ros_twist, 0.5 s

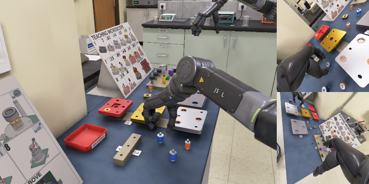R 416 -304 234, 0 0 -100, 71 70 0, 96, tips 15 -12 123, 21 106 124, 4 106 125, -13 107 122, -28 104 102. L 451 305 57, 0 0 -100, -97 26 0, 36, tips 15 -21 124, 23 -72 125, 6 -72 125, -10 -40 66, -21 -39 60. Base. Camera 265 906 439, 36 -85 -40, -92 -38 -2

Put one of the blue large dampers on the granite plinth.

right_twist: {linear: {x: 0.000, y: 0.000, z: 0.000}, angular: {x: 0.00, y: 0.00, z: 0.00}}
right_gripper: {position: 0.096}
right_thumb: {thumb_x: 0.000, thumb_y: 0.000, thumb_z: 0.000}
right_index: {index_x: 0.000, index_y: 0.000, index_z: 0.000}
right_middle: {middle_x: 0.000, middle_y: 0.000, middle_z: 0.000}
right_ring: {ring_x: 0.000, ring_y: 0.000, ring_z: 0.000}
right_little: {little_x: 0.000, little_y: 0.000, little_z: 0.000}
left_twist: {linear: {x: 0.002, y: -0.002, z: -0.044}, angular: {x: 0.01, y: 0.02, z: 0.00}}
left_gripper: {position: 0.036}
left_thumb: {thumb_x: 0.000, thumb_y: 0.000, thumb_z: 0.000}
left_index: {index_x: 0.000, index_y: 0.000, index_z: 0.000}
left_middle: {middle_x: 0.000, middle_y: 0.000, middle_z: 0.000}
left_ring: {ring_x: 0.000, ring_y: 0.000, ring_z: 0.000}
left_little: {little_x: 0.000, little_y: 0.000, little_z: 0.000}
cmd_vel: {linear: {x: 0.000, y: 0.000}, angular: {z: 0.000}}
